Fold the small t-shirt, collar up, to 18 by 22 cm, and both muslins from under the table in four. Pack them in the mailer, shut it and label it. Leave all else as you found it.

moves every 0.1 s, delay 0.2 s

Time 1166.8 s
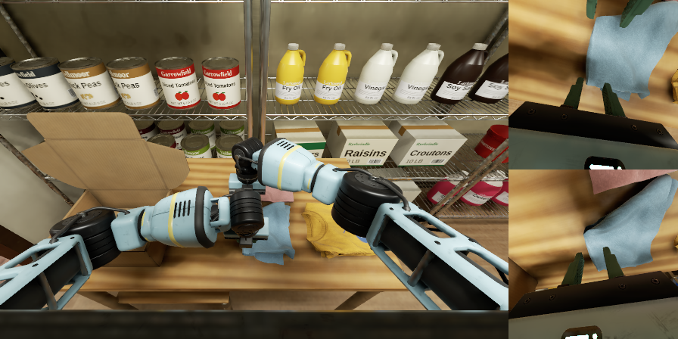C544 R492642348497598479600503501036e549575307 L492642322496598520600504500036e419592297 E500544

hold
R508498502500497500500 L503500500500503501500
R516495505501495500500 L506500500499508501500
R527491508503492501500 L509500500499512502500e506493506
R534489509504490501500 L512500499499516502500
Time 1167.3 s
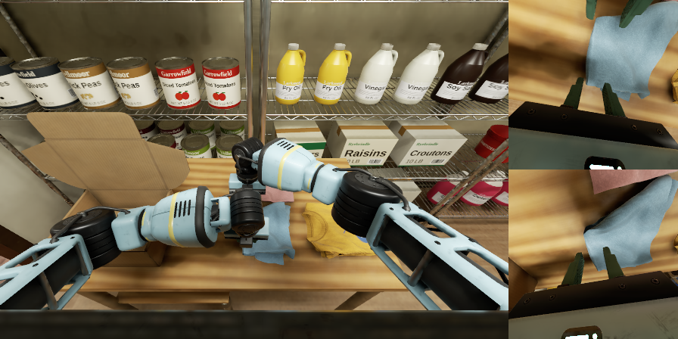C544 R495641348498598480600503503036e552575307 L493642322496598520600504497036e420592298 E500544

R537489509504489501500 L513500499498517502500
R536489508504488501500 L512500499498517502500
R534490507504488500500 L513500499498517502500
R534491506504488500500 L513500500498518503500
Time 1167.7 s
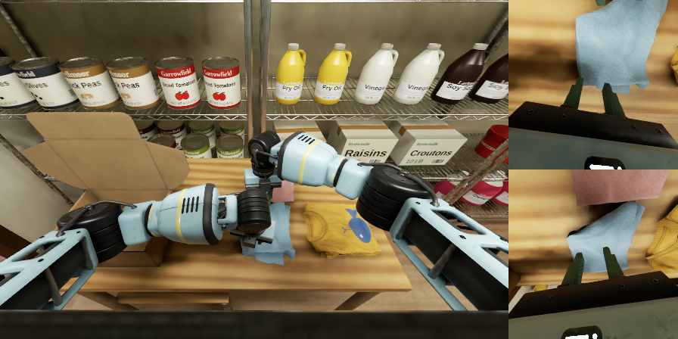C544 R508637352499599485598504518036e567573308 L497642322498598518596507474036e423589300 E500544

R533492505504488501500 L513500500498518503500
R532492504504489501500 L512500500498517502500
R530493502504489500500 L513500500498517502500
R529494501504488500497 L512500501499517502497
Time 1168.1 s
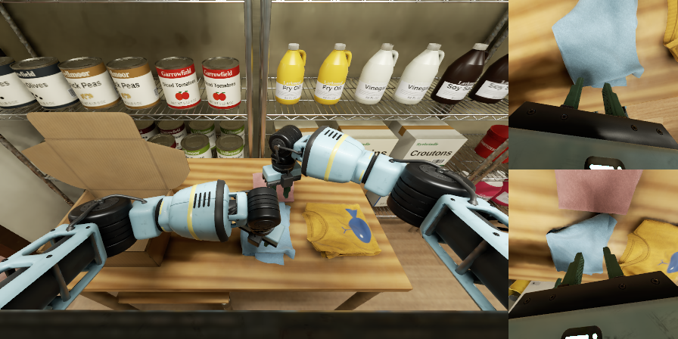C544 R523633354500600491593503536036e581570307 L503642322499599516586509450036e428586302 E500544

R528496499503488501500 L512500500498517502500
R528496498502488501500 L513500500498517502500
R527497496501487500500 L513501500498518502500
R526497496501487500500 L513503500497518501500e512493503
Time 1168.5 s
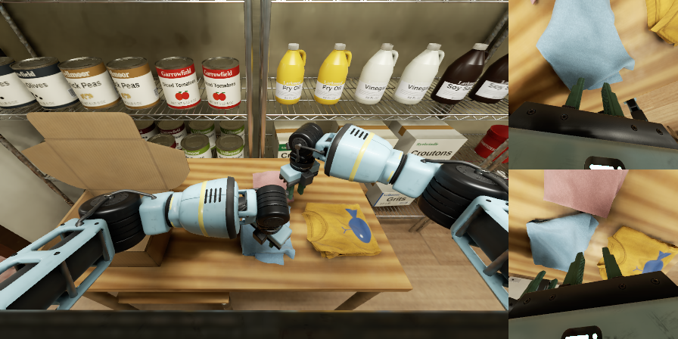C544 R535631354500600496586502552033e593568304 L508642322500599513570510429033e434584303 E500544

R525497495501487500500 L512504500497517501500
R525497495501486500500 L513504500497517501500
R524498494500486500500 L513505500497517501500
R524498493500487500500 L513506501497517501500
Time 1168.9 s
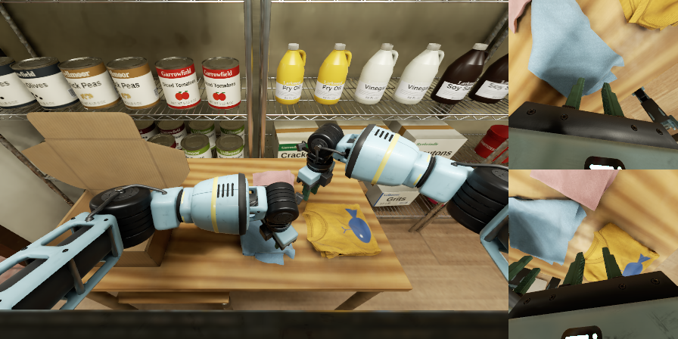C544 R546629353501600498574501567033e602567300 L514644322501600509549508413033e439582304 E500544

R523498492501487500500 L512507501497517501500
R522499491501487500500 L512507501498517501500
R521499490500487500500 L513508500498517501500
R519499489500487500500 L512508501497517502500
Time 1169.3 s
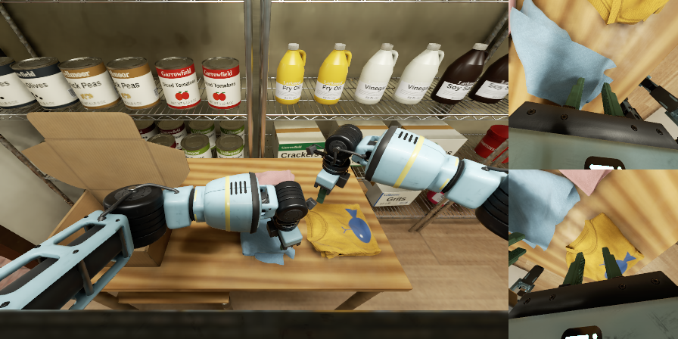C544 R556629350501600500559500581033e610565294 L519646323501600504526504403033e445582304 E500544

R515500491501489500500 L510507501497514501500
R511500493501492500500 L507504501499510500500
R506500496500496500500 L503502500500505500500
L501501500
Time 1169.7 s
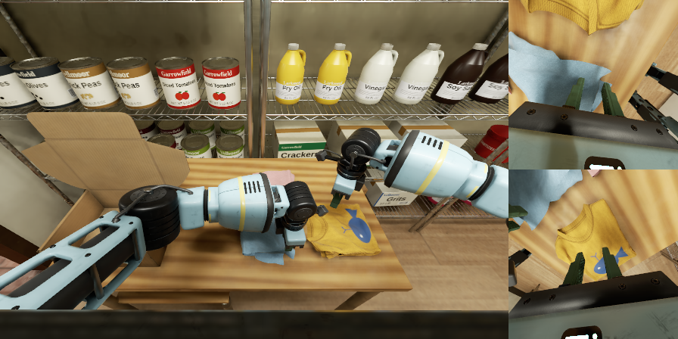C544 R564628346501600501544499590033e617564290 L524649323500600500503500400033e451582303 E500544

hold
L500500500
L500500500
L501502498
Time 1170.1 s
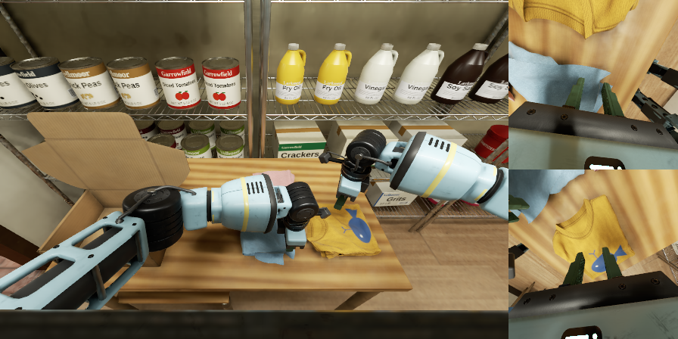C544 R565628345501600500542499591033e617564289 L525650323500600500501500400033e452582303 E500544

L502506496
L502510494
L502513494
L501514496
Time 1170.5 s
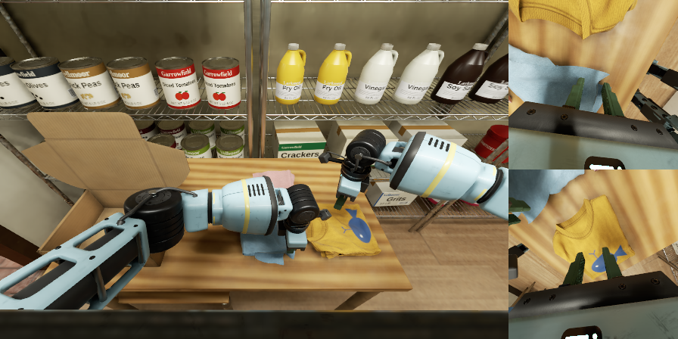C544 R565628345501600500542499591033e617564289 L525652321500600500501501400033e452583302 E500544

L501514498
L500512500
L500510500
hold
